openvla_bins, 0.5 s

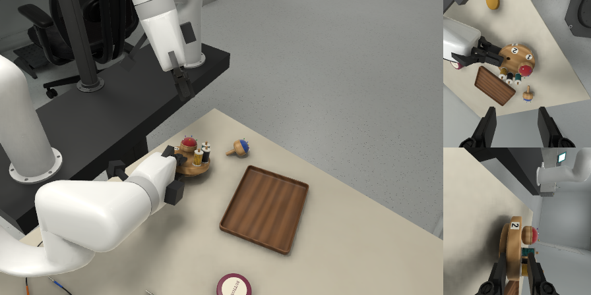R -100 45 744, 29 -27 92, 19 -92 -33, 29. L -81 -133 738, 29 86 42, -15 -40 91, 58. Camera 626, 5 -71 -70

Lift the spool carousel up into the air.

128 128 128 128 128 128 83 124 134 130 125 126 124 165
